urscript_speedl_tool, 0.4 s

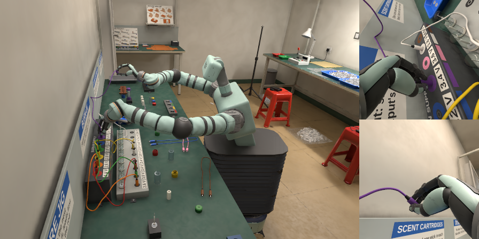R -330 395 1363, -96 25 -14, -29 -82 49, 7, tips 12 28 105, 19 47 105, 6 47 105. L -351 607 1029, -37 92 -15, 53 8 -84, 4, tips 12 -31 104, 20 -46 105, 5 -48 105. Base. Camera 747, 2 45 89, 100 -5 0

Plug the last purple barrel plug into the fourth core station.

speedl(in_tool([0.000, 0.000, 0.000, 0.00, 0.00, 0.00]), a=5) # right
rq_move(255) # right
set_thumb([0.000, 0.000, 0.000]) # right
set_index([0.000, 0.000, 0.000]) # right
set_middle([0.000, 0.000, 0.000]) # right
speedl(in_tool([-0.001, 0.000, -0.004, 0.00, 0.00, 0.00]), a=5) # left
rq_move(255) # left
set_thumb([-0.007, 0.029, 0.011]) # left
set_index([0.004, -0.016, 0.005]) # left
set_middle([0.001, -0.015, 0.007]) # left
set_base([0.000, 0.000, 0.000])
